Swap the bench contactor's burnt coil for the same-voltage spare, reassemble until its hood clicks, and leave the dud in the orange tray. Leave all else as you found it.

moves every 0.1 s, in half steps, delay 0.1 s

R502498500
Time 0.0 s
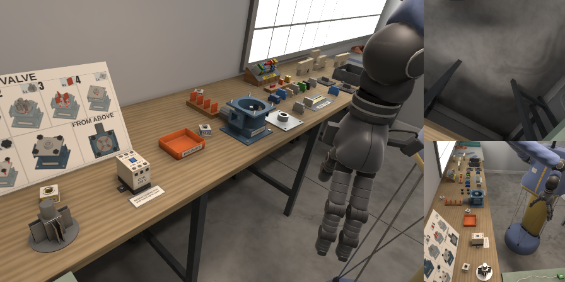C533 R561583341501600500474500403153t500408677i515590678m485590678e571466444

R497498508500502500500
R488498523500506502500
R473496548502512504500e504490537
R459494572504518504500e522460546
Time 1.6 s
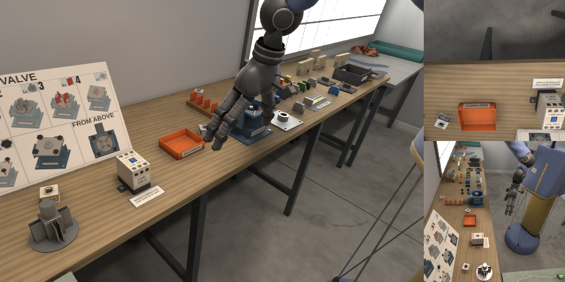C533 R527581398491599512423500436153t500408677i515590678m485590678e581454477

hold
R504496498
hold
hold
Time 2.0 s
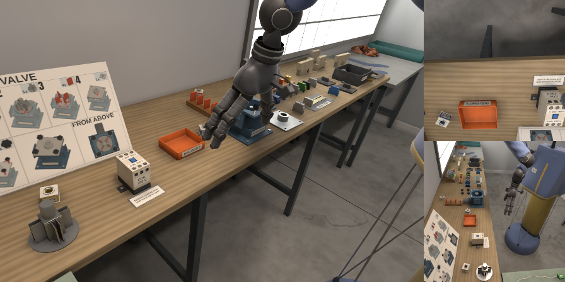C533 R527580398490599512423500437153t500408677i515590678m485590678e582454477

hold
R503498494
hold
hold
hold
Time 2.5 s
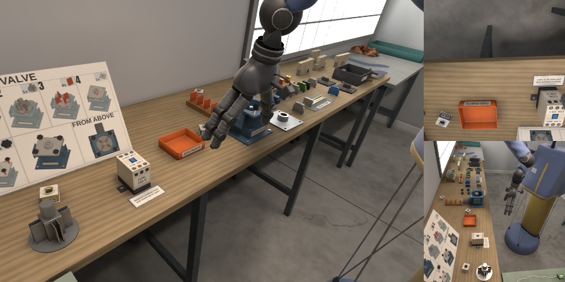C533 R527581398490599512423500437153t500408677i515590678m485590678e582454477

hold
B504503501
B510509502
B517515504
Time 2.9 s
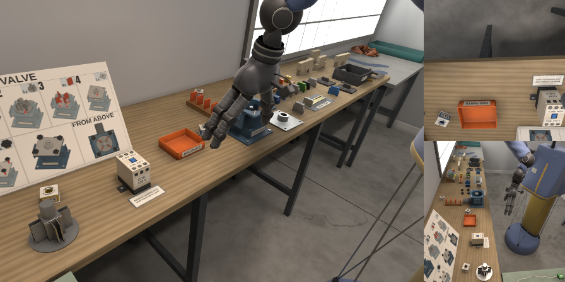C533 R526580397490599512423500436153t500408677i515590678m485590678e581454477

B524521506
B531526507
R500498496 B536530508
B540535510
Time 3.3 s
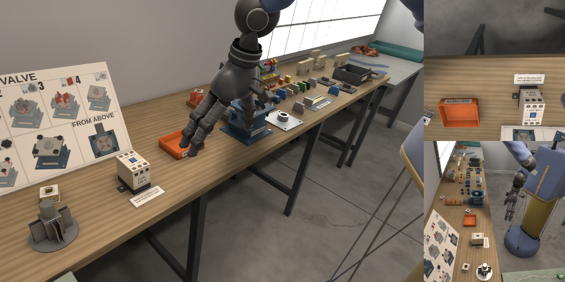C533 R512581388490599512424500435153t500408677i515590678m485590678e568454469

B544538511
B548541511
B550543512
B552545512
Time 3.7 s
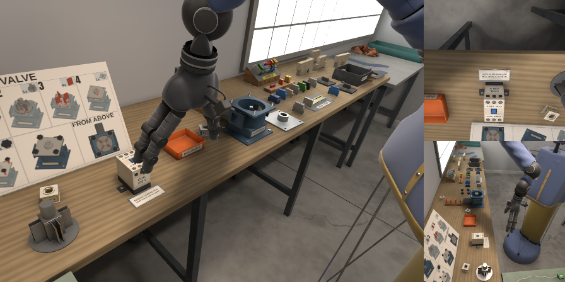C533 R491580371489599512426500433153t500408677i515590678m485590678e544454454

B551544512
B551544512
B548542512
B545539511
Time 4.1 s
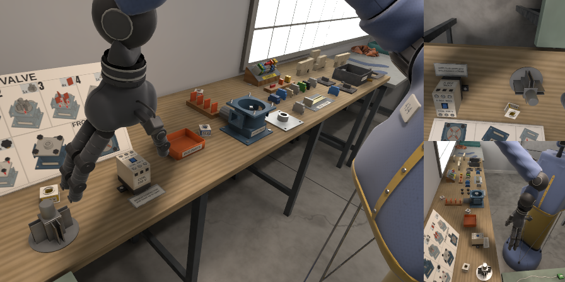C533 R465581351489599511428500430153t500408677i515590678m485590678e516454436

B542536510
B538532509
B533528508
B526523507
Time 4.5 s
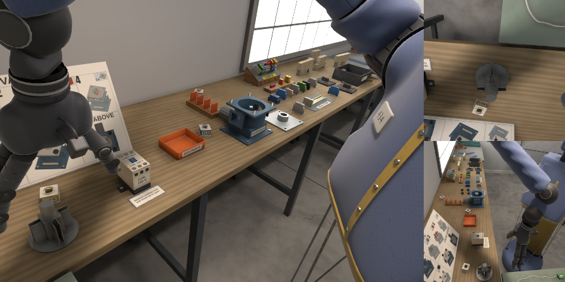C533 R447580334489599511430500428153t500408677i515590678m485590678e494454421

B519517505
B512511503
B506505501
hold
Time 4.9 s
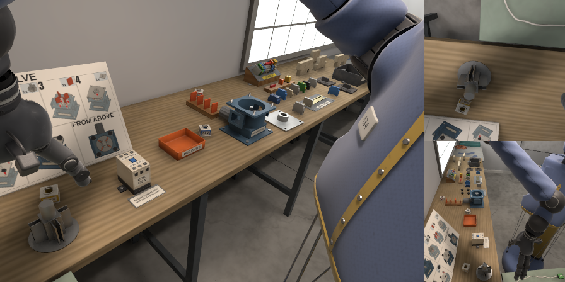C533 R439580326489599511431500427153t500408677i515590678m485590678e483453412

hold
hold
hold
hold
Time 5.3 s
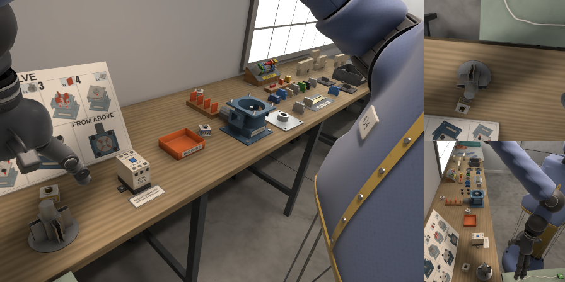C533 R439580327488599511431500427153t500408677i515590678m485590678e482454412

hold
hold
R507498515t500503500i500497500m500497500
R511498533t500512500i500489500m500489500
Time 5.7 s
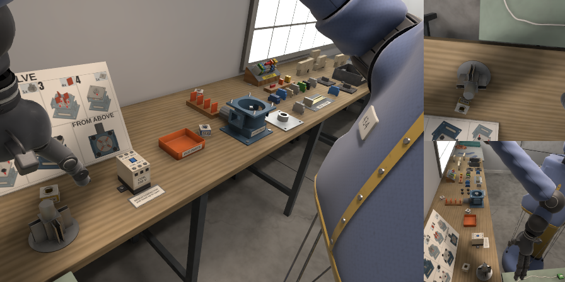C533 R439580327488599511431500427153t500408677i515590678m485590678e482454412

R516498564498500498500i500488500m500488500
R520498586496500496500t500510499i500489499m500489499e517502592
R524498603496502496500t500508499i500490499m500490499e526500607
R526498607496502496500t500507500i500489500m500489500e531504612
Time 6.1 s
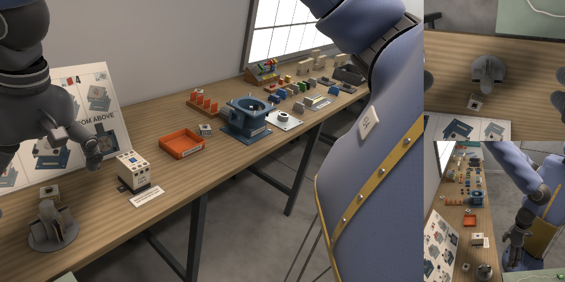C533 R442581342490599509431500427132t500421677i515576678m485576678e485454425

R526500605497500494500t500506500i500488500m500488500e533510612
R526504607497500494500t500506500i500488500m500487500e537514612
R526506605497500494500t500507500i500489500m500489500e539518610
R526510607497502494500t500508500i500495500m500495500e544522607
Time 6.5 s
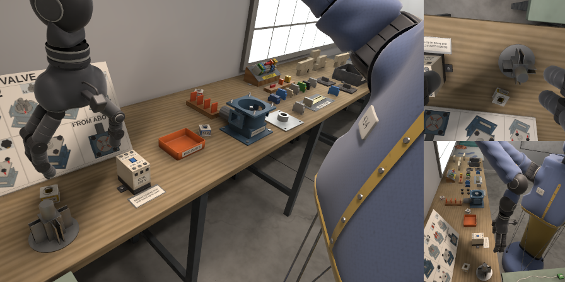C533 R447582365493600506431499428110t500430677i515562678m485562678e493455449

R526516607497502494500t500508500i500496500m500497500e546526603
R524522603496500496500t500509500e547530599
R524532601496500496500t500507501i500490500m500490500e545536593
R523542597498502496500t500501500i500499500m500499500e542540585
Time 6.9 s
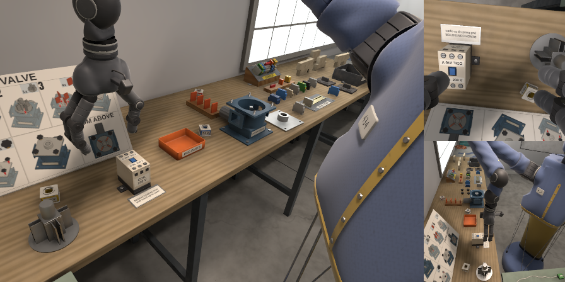C533 R452586388497600502431499428095t500440677i515557678m485557678e503459472

R521556589498502496500t500504500i500496500m500495500e533548574
R519566574t500501499i500504500m500504500e524552565
R513574554500500498500e508554545
R509574533e495550528
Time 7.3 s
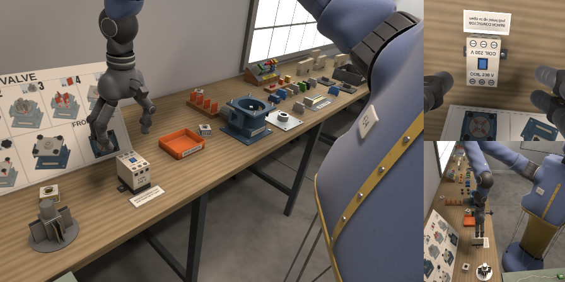C533 R457599406499600500430500428089t500443677i515554678m485554678e511468488

R505556515e490538515
R504536502e491526509
R504516498e496514504
R502502496500500500500
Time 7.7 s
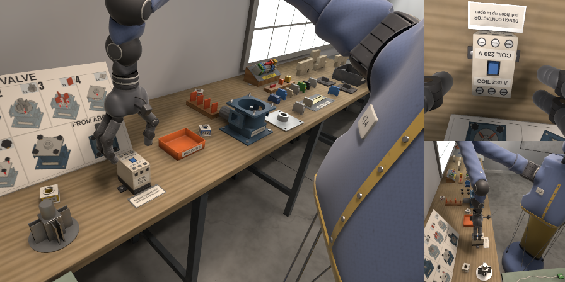C533 R457610409500600500430500428092t500442676i515556678m485556678e509476491

hold
R502496498
R502500498t500505500i500496500m500496500
R507512495t500512500i500488500m500488500
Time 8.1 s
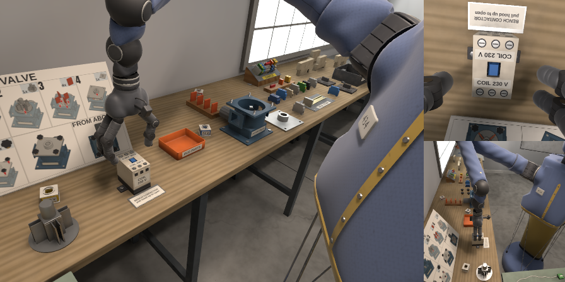C533 R457610409500600500430500428092t500443676i515556678m485556678e509477491

R509528493500502500500t500501500i500499500m500499500
R509546493t500512499i500491499m500491499
R504558496500502500500t500503500i500497500m500497500e480538500
R502550498t500505500i500495500m500495500e484532500
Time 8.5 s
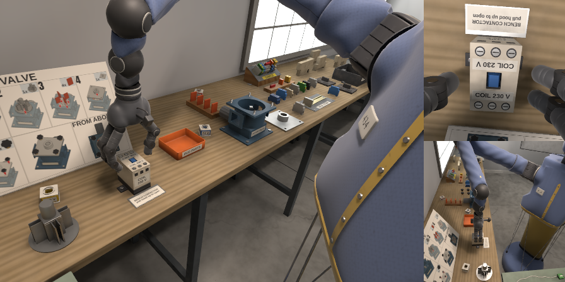C533 R458618408500600500429500429074t500452676i515549678m485549678e507481491

R502532498t500508500i500493500m500493500e490524501
R502512498t500524495i500482497m500482497
Rt500506500i500495500m500495500
Rt500492501i500504501m500504501
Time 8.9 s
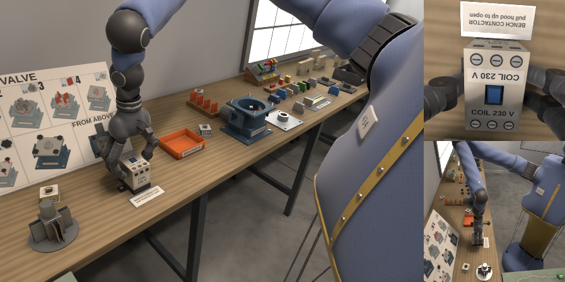C533 R459625409501600500429501429052t500463675i515538677m485538677e504485490

R500496496t500489501i500508501m500507501
Rt500491501
Rt500498500i500502500m500502500
Rt500505500i500495500m500495500
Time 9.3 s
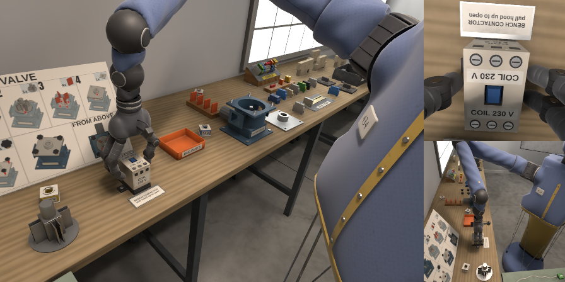C533 R458624408500600500429500429069t500453677i515545678m485544678e504485490

Rt500505500i500495500m500495500
Rt500505500i500495500m500495500
Rt500505500i500495500m500495500
Rt500505500i500495500m500495500
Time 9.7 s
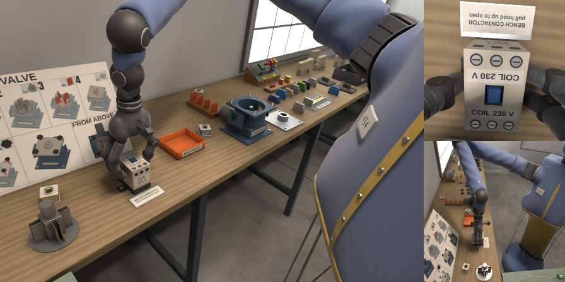C533 R458624408500600500429500429060t500458677i515540678m485540678e504485490

Rt500505500i500495500m500495500
Rt500501500i500495500m500499500
Rt500508498i500494499m500494499
Rt500525492i500482495m500481495
Rt500540484i500470490m500469490
R502488498t500543481i500467488m500466488
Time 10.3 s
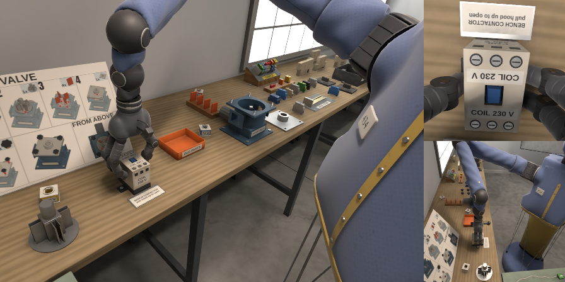C533 R458625408500600500429500429051t500463676i515535678m485536678e504485490

R502470498t500543481i500466488m500465488
R500442496
R502420496t500542482e526456505
R503416510e537454512
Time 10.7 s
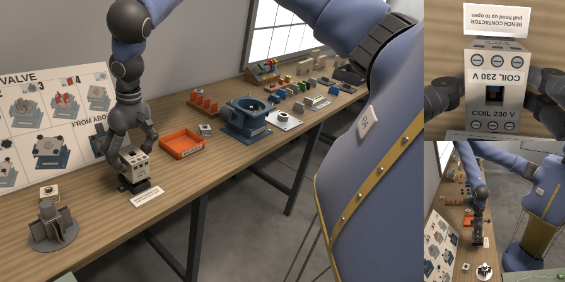C533 R458617408500600500429500429049t500464676i515535678m485535678e506482491

R501426534e548466527
R500450564e558486544
R497474592e565504557
R498506602e559522558
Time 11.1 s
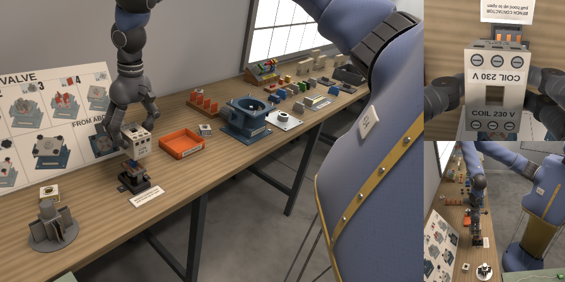C533 R458604418500600500429500429049t500464676i515535678m485535678e516474496

R497538590e540556558
R498566566e517582550
R500582538e499578532
R502580518e490556515
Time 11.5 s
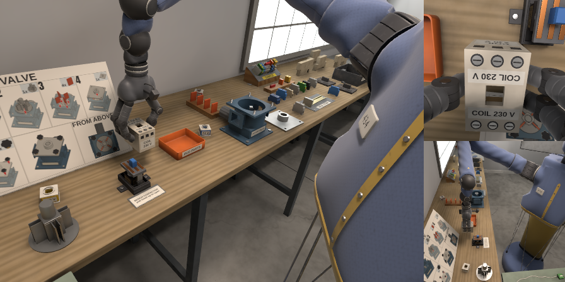C533 R458614436501600499429500429049t500464676i515535678m485535678e525484508

R502566504502500502500e487552509
R504550500e493550511
R502534498e497546512
R502516498e499532508
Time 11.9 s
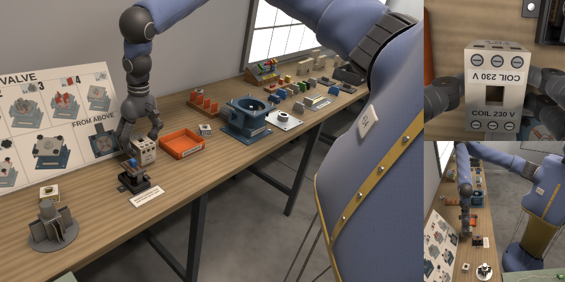C533 R458628438500600500429500430049t500464676i515535678m485535678e522495510

R502504498e501520506
hold
hold
hold
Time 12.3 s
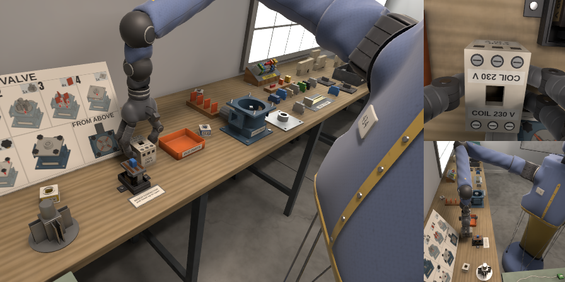C533 R458630438500600500429500429049t500464676i515535678m485535678e522499511

hold
R502498498t500533488i500473492m500473492
R502500498t500511497i500491498m500490498
Rt500499500i500501500m500501500
Rt500498500i500502500m500502500
Rt500498500i500503500m500503500
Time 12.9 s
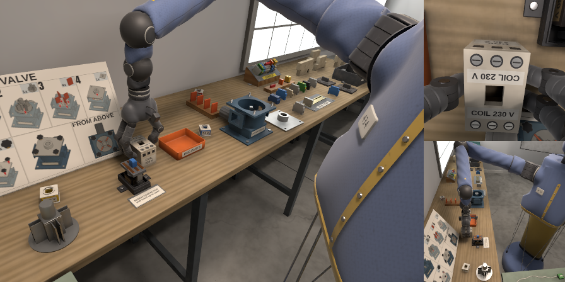C533 R458630438500600500429500429052t500462676i515536678m485536678e522499511

Rt500497500i500504500m500504500
Rt500493500i500507500m500507500
hold
hold
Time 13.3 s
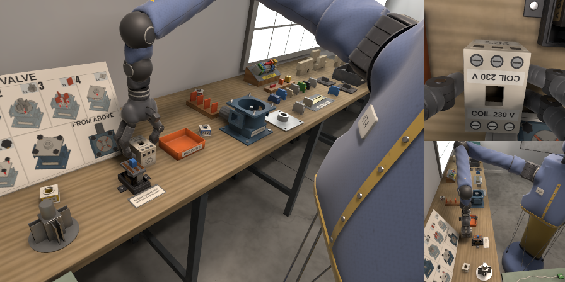C533 R458630438500600500429500429063t500457676i515542678m485542678e522499511

R500476498t500500501i500501500m500501500
R500456496
R503438486m500499500
R503434470e499466490
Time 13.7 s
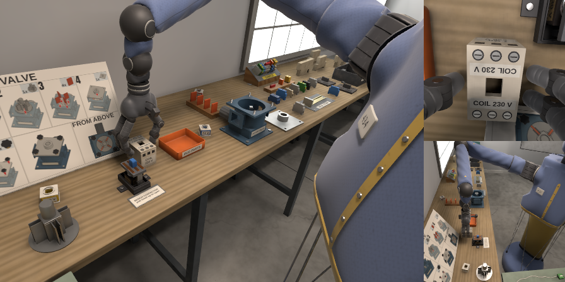C533 R458625437500600500429500430067t500455677i515544678m485544678e523498512

R502442436e473464469
R504462402e447472451
R505482390e435484443
R504490396e437490444
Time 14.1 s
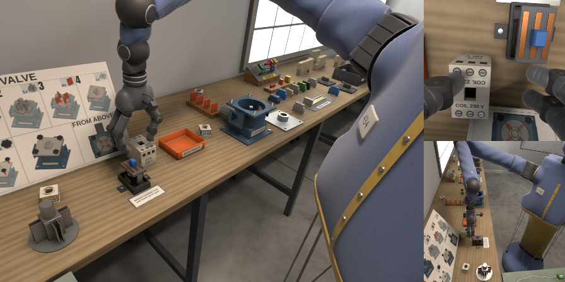C533 R458615423500600500429500429066t500456677i515544678m485544678e518490506

R503496424e456500461
R505498450e472502475
R504498476
hold
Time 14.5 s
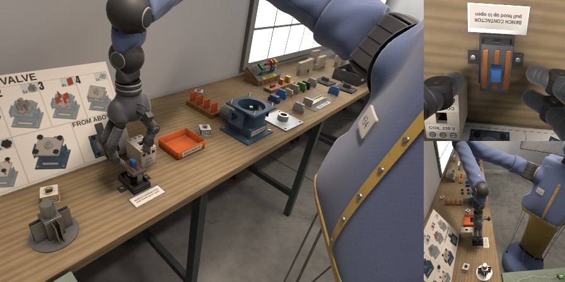C533 R458614409500600501429500430066t500456677i515544678m485544678e508488496

hold
hold
R502508498t500505500i500495500m500495500
R502522498
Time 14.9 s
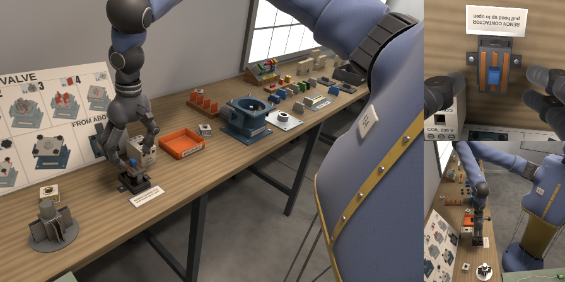C533 R458614408500600500429500429066t500456677i515544678m485543678e507488495

R502536498t500505500m500495500
R502544498t500501500i500500501m500500501
R502536498t500510498i500493499m500493499
R502524498t500501500i500497500m500498500
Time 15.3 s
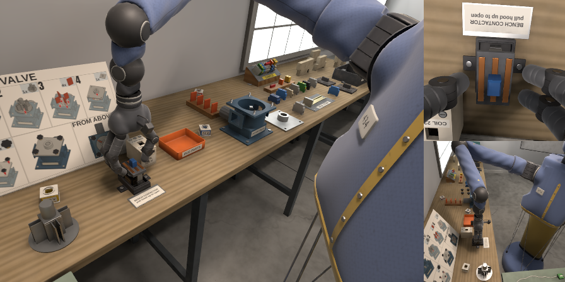C533 R459623408500600500429500429057t500460677i515540678m485539678e505493495

R500508498t500510498i500493499m500492499
Rt500496501i500501501m500501501
hold
Rm500503500
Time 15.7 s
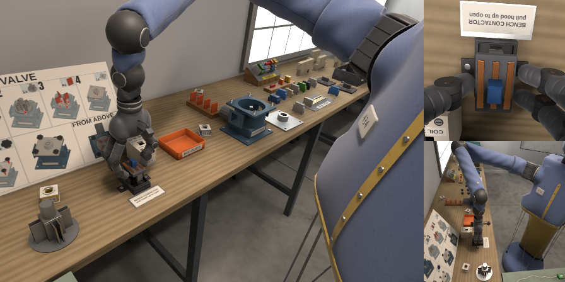C533 R458625409500600500429500429047t500466676i515535678m485535678e504495495

Ri500501500
hold
Rt500505500i500494500m500495500
Rm500495500
Rt500505500
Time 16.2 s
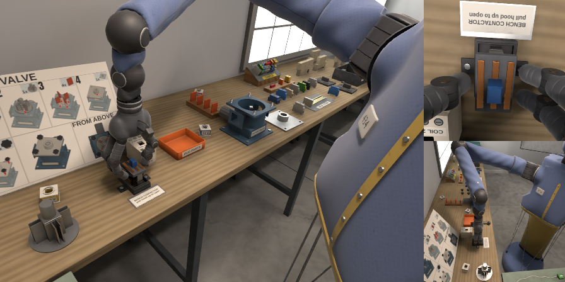C533 R458625409500600500429500429049t500464677i515535678m485535678e504495495

Rt500505500i500494500m500495500
Rt500505500i500494500m500496500
Rt500505500i500499500m500496500
Rt500503499i500497499m500499500
Rt500509497i500493498m500495499
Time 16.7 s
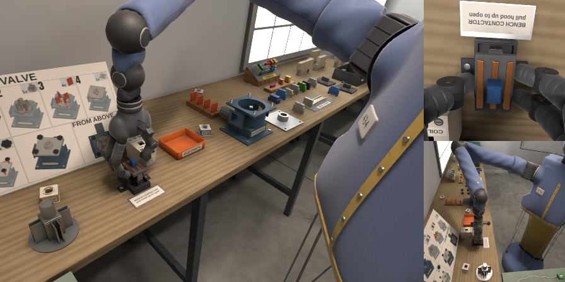C533 R458625409500600500429500429039t500469677i515530679m485530678e504495495

Rt500514495i500488496m500490497
Rt500515495i500487496m500489497
R502488496m500488497e504492500
R502470496t500515496e508482501
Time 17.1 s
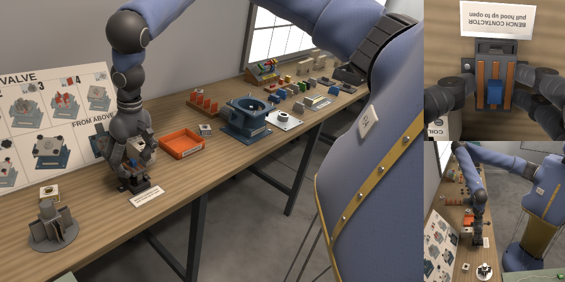C533 R458625409500600500429500430037t500470676i515529678m485530678e504495495

R508454501e517476508
R517446508e527474515
R540454520
R567466539
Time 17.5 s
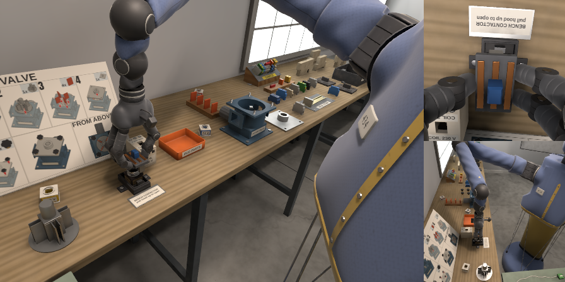C533 R461616410500600500429500429037t500470677i515529678m485530678e507490496

R589490551
R595510556e576518564
R582534546
R559558532
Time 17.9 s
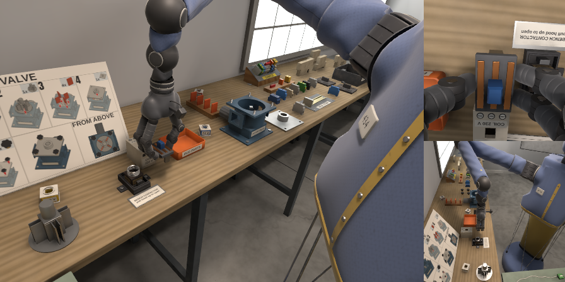C533 R478616421499600500429499429037t500470677i515529678m485530678e522490508

R535570515
R518566506
R508548503e495530506
R506530501e496516500
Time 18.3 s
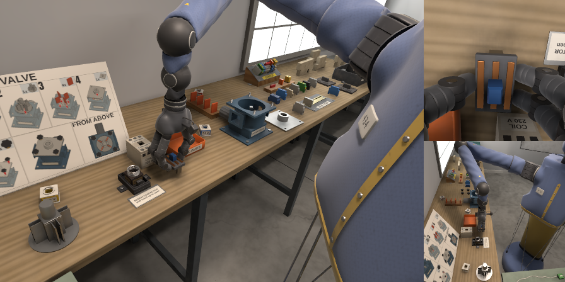C533 R485630424500600500429500429037t500470677i515529678m485530678e525500513

R502514498e500512502
R502504496
hold
R502498498
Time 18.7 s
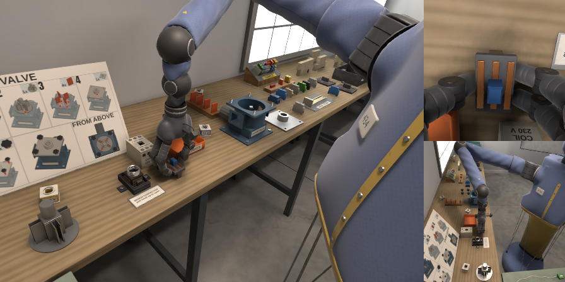C533 R485633424500600500429500430037t500470677i515529678m485530678e524502513

hold
R502498498t500507498i500494499m500494499
R502500498t500500501i500499500m500499500
Rt500498500i500502500m500502500
Rt500498500i500503500m500503500
Rt500497499i500504500m500504500
Rt500493500i500507500m500507500
Rm500505500
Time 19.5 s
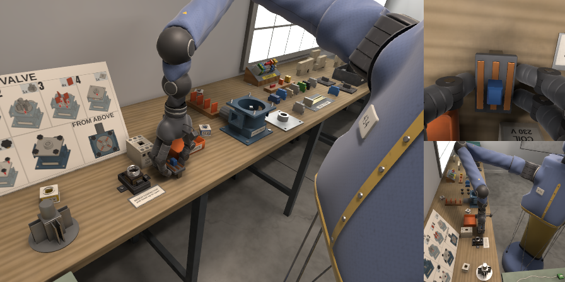C533 R485634424500600500429500429043t500467677i515532678m485532678e524502513

Ri500504500
hold
R500490496m500501500
R500476498
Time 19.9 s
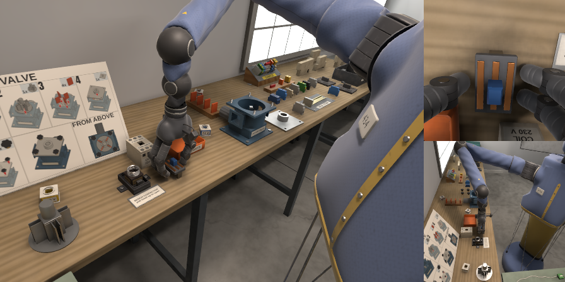C533 R485634424500600500429500429054t500461677i515538678m485537678e524502513

R500456498
R500440496
R483436486e505462492
R459446472
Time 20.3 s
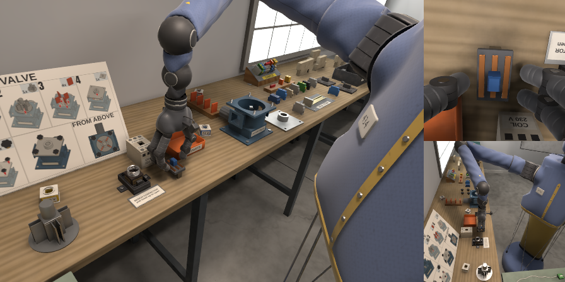C533 R485626424500600500429500429055t500461677i515538678m485538678e526498514

R436462458
R421478448
R419488448e437488446
R426494453e445490450
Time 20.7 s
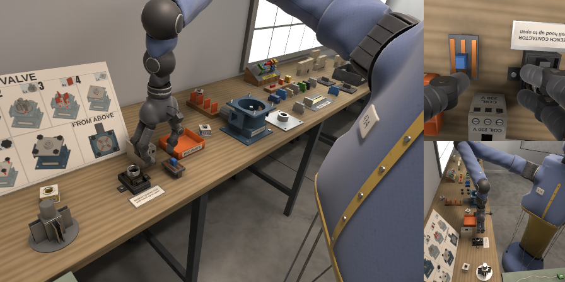C533 R473618417500600500429500430055t500461677i515538678m485538678e517492505

R445496464
R464496476
R481496486
hold
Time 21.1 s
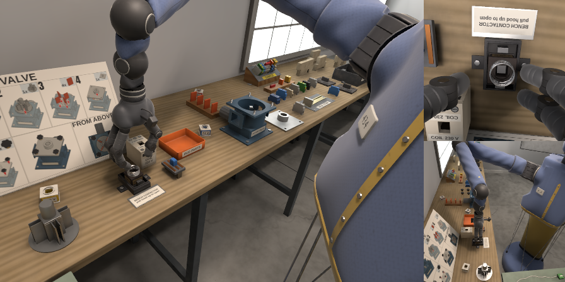C533 R460617410501600500429501430055t500461677i515538678m485538678e507490496

R500498496
hold
hold
R502518498t500506500i500495500m500495500
R502536498
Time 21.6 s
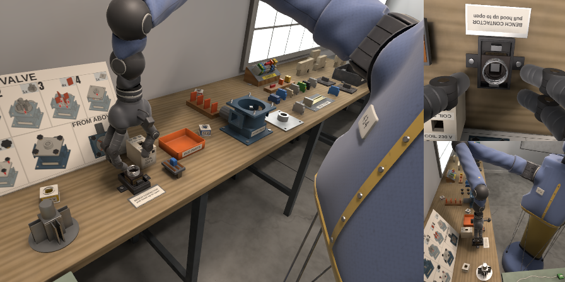C533 R459617409500600500429500429055t500461677i515538678m485538678e506490495

R502544498i500495500m500495500
R500536498t500503499e492522499
R500518498t500501500i500498500m500498500
hold
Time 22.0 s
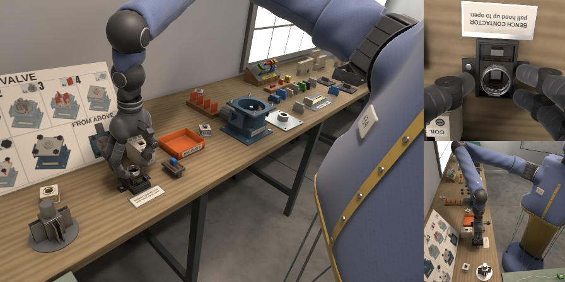C533 R459626409500600500429500429044t500467677i515533678m485533678e504495495

hold
hold
Rt500505500i500495500m500496500
Rt500506500m500495500
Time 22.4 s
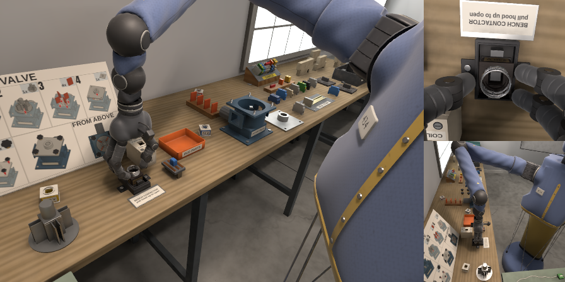C533 R459626409500600500429500429042t500467677i515531678m485532678e504495495

Rt500506500i500495500m500495500
Rt500506500i500495500m500495500
Rt500506500i500495500m500495500
Rt500502500i500499500m500495500
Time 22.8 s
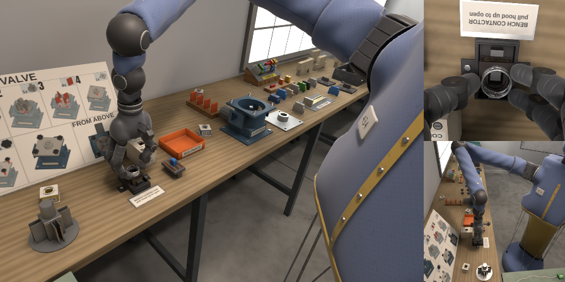C533 R459626409500600500429500429030t500474677i515526678m485526678e504495495

Rt500500499m500495500
Rt500504499i500497499m500499500
Rt500507498i500494498m500498499
Rt500509498m500498499
